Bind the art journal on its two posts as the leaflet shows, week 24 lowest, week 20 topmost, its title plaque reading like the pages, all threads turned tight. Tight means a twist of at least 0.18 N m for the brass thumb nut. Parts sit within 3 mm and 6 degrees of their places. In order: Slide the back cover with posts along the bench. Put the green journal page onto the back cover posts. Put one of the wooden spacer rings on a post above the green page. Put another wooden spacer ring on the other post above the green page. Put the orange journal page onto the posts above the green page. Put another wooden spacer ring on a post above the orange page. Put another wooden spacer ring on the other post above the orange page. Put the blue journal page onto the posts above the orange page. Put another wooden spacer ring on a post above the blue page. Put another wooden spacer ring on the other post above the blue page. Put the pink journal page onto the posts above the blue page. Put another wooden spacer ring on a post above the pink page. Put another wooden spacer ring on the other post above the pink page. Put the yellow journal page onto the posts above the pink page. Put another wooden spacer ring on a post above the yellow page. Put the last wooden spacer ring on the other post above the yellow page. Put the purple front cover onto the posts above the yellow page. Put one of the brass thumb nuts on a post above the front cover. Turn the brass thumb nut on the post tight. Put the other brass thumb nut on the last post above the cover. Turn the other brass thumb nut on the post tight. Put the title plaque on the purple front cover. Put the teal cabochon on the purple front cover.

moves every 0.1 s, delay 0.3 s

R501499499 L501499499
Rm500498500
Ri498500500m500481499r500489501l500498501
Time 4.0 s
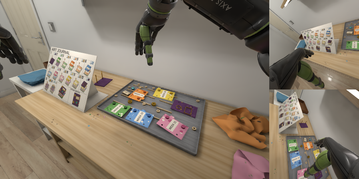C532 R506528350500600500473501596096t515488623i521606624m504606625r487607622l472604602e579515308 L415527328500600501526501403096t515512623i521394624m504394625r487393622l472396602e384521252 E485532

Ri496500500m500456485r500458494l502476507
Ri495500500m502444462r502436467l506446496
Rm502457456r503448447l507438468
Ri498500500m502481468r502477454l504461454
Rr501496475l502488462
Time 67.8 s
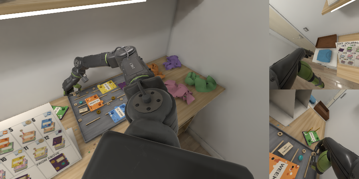C545 R402635372496600506414500448005t518532606i518560608m507543568r490541560l478540554e491563361 L371523207500600500597500474096t515512623i521394624m504394625r487393622l472396602e422516141 E425545

R473499463498500499500e473501491
R477501469498500499500
R482501475
R488501483499500500500
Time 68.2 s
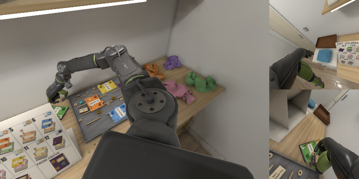C545 R389633355498600503415500448005t518532606i518560608m507543568r490541560l478540554e480562358 L371523207499600500597501474096t515512623i521394624m504394625r487393622l472396602e422516141 E425545

R493501490
R498500496
R500499498
Rt500503499m500501499
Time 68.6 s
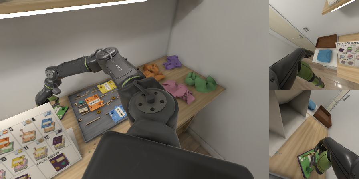C545 R383634348499600502415500448005t518532606i518560608m507543568r490541560l478540554e475563355 L371522207499600500597501474096t515512623i521394624m504394625r487393622l472396602e422516141 E425545

hold
hold
hold
hold
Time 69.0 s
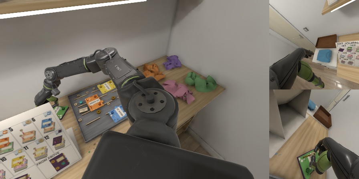C545 R383634347499600502415500448005t518532606i518560608m507544567r490541560l478540554e474563355 L371522207499600500597501474096t515512623i521394624m504394625r487393622l472396602e422516141 E425545

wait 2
R502500498502500496500
R504501497504501492500
R504500496504501491500
R503500496503500493500
R502501498
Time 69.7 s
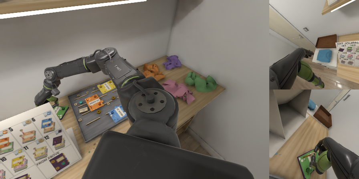C545 R384635347503600504415504448005t518532606i518560608m507544567r490541560l478540554e472562354 L371522207499600500597501474096t515512623i521394624m504394625r487393622l472396602e422516141 E425545

R502502500
R502503500
R501502499
R500502499
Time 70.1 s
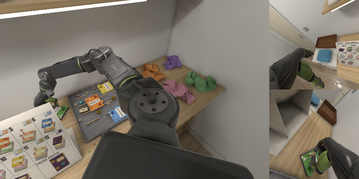C545 R385636346511599507415513448005t518532606i518560608m507544567r490541560l478540554e470561353 L371522207500600500597500474096t515512623i521394624m504394625r487393622l472396602e422516141 E425545

R500501499
hold
hold
hold
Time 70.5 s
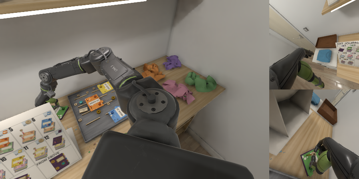C545 R385637347511599507415513448005t518532606i518560608m507544567r490541560l478540554e470562353 L371522207499600500597501474096t515512623i521394624m504394625r487393622l472396602e422516141 E425545

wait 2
R501504499499500499500
R501510499
R501517499499501499500
R501520500
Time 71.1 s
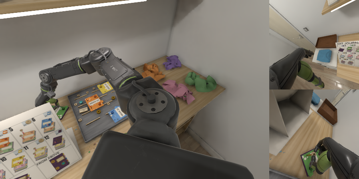C545 R385638346511599506415513448005t518532606i518560608m507544567r490541560l478540554e469562352 L371522207499600500597501474096t515512623i521394624m504394625r487393622l472396602e422516141 E425545

R502527500e492512492
R500523500
R501515500
R501508499
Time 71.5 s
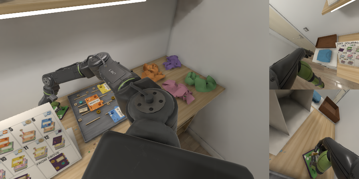C545 R385647346513599505415513449005t518533606i518560608m507544567r490541560l478540554e467567350 L371523207499600500597501474096t515512623i521394624m504394625r487393622l472396602e422516141 E425545

R501503499
R501503499
Rt500501500i500499500
Rt500499500i500501500
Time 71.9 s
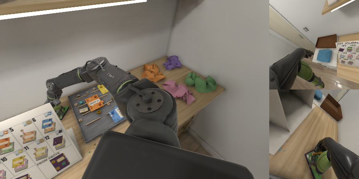C545 R385653346512599505415513449005t518533606i518560608m507544567r490541560l478540554e466570349 L372523207499600500597501474096t515512623i521394624m504394625r487393622l472396602e422516141 E425545

Rt500496500i500503500
Ri500504500
Rt500498500m500500501r500500501l500500501
Rm500499504r500500502l500500502
